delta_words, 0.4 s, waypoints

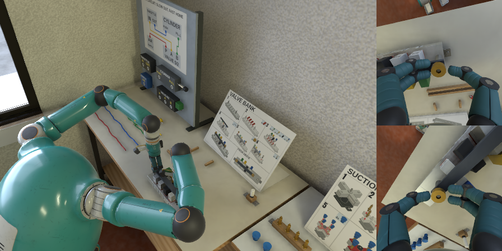R -19 967 796, 0 100 0, 16 0 99, 30, tips 0 -24 130, 12 23 130, -12 23 131. L -140 968 966, -1 100 1, -37 -1 93, 30, tips 0 24 130, 12 -23 131, -12 -23 131. Base. Camera 1048, 1 61 79, 100 -1 0

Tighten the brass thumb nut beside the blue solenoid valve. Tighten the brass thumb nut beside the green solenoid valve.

R right 1 near 1 ccw 6 close 2t500503500i500498500m500498500 L up 1 ccw 6 close 2t500497500i500502500m500502500 B500500500
